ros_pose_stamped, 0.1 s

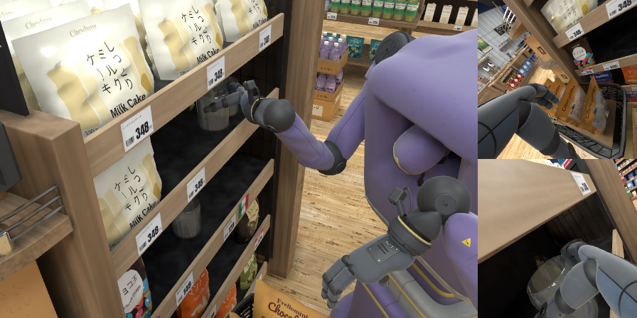R 554 -353 362, 83 -50 -25, -52 -86 1, 81, tips 16 -11 104, 26 86 106, 7 86 106. L 466 189 255, 0 0 -100, -100 0 0, 83, tips 17 11 104, 26 -92 107, 7 -92 107. Camera 799 542 808, -27 -78 -56, -95 32 1
right_pose: {position: {x: 0.5535, y: -0.3526, z: 0.3616}, orientation: {x: 0.763, y: -0.207, z: 0.588, w: 0.169}}
right_gripper: {position: 0.0810}
right_thumb: {thumb_x: 0.0163, thumb_y: -0.0106, thumb_z: 0.1043}
right_index: {index_x: 0.0263, index_y: 0.0861, index_z: 0.1063}
right_middle: {middle_x: 0.0072, middle_y: 0.0860, middle_z: 0.1063}
left_pose: {position: {x: 0.4664, y: 0.1893, z: 0.2549}, orientation: {x: 0.707, y: -0.707, z: 0.002, w: 0.000}}
left_gripper: {position: 0.0826}
left_thumb: {thumb_x: 0.0168, thumb_y: 0.0108, thumb_z: 0.1042}
left_index: {index_x: 0.0263, index_y: -0.0918, index_z: 0.1066}
left_middle: {middle_x: 0.0072, middle_y: -0.0918, middle_z: 0.1066}

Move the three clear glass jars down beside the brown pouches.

right_pose: {position: {x: 0.5189, y: -0.3179, z: 0.3684}, orientation: {x: 0.763, y: -0.208, z: 0.588, w: 0.170}}
right_gripper: {position: 0.0653}
right_thumb: {thumb_x: 0.0183, thumb_y: 0.0114, thumb_z: 0.1083}
right_index: {index_x: 0.0263, index_y: 0.0671, index_z: 0.1063}
right_middle: {middle_x: 0.0072, middle_y: 0.0740, middle_z: 0.1073}
left_pose: {position: {x: 0.4664, y: 0.1893, z: 0.2549}, orientation: {x: 0.707, y: -0.707, z: 0.002, w: 0.001}}
